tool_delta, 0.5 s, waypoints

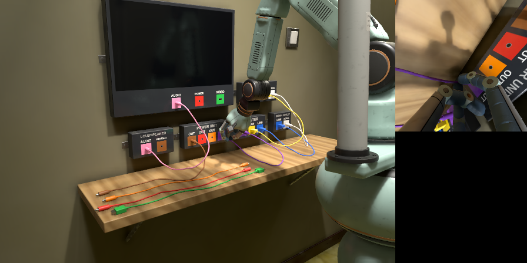R 118 287 1138, -32 81 48, -45 -58 68, 14, tips 0 28 102, 8 -2 140, -9 -2 141. Base. Camera 1171, 0 22 98, 100 1 0

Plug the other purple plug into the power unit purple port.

R500505497500500500501t500500500i483499490m517498489 B500500500
